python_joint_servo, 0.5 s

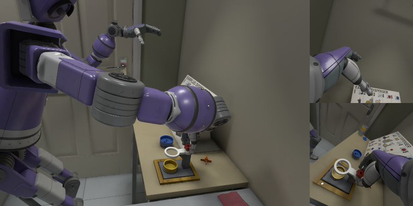R joints 103 68 -94 73 -52 65 97, 494 -369 113, 1 0 -100, 26 97 0, 36, tips 14 21 124, 23 72 125, 5 71 125, -10 42 60. L joints 65 37 -6 116 64 -55 47, 563 139 452, 37 -83 -42, -85 -11 -52, 96, tips 15 12 123, 21 -106 124, 4 -106 125, -13 -107 122. Torso joints 448. Base. Camera 102 -815 532, 43 81 -40, 89 -45 6
right.servo_j([1.798, 1.185, -1.647, 1.277, -0.900, 1.142, 1.690])
right.gripper.move(0.036)
right.move_thumb(0.014, 0.021, 0.124)
right.move_index(0.023, 0.072, 0.125)
right.move_middle(0.005, 0.071, 0.125)
right.move_ring(-0.010, 0.042, 0.060)
left.servo_j([1.133, 0.648, -0.098, 2.022, 1.122, -0.961, 0.816])
left.gripper.move(0.096)
left.move_thumb(0.015, 0.012, 0.123)
left.move_index(0.021, -0.106, 0.124)
left.move_middle(0.004, -0.106, 0.125)
left.move_ring(-0.013, -0.107, 0.122)
torso.move(0.448)
base.move(0.000, 0.000, 0.000)

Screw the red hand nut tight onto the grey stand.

right.servo_j([1.852, 0.758, -1.723, 0.737, -1.060, 1.838, 0.668])
right.move_index(0.024, 0.072, 0.125)
right.move_middle(0.006, 0.071, 0.125)
right.move_ring(-0.010, 0.040, 0.066)
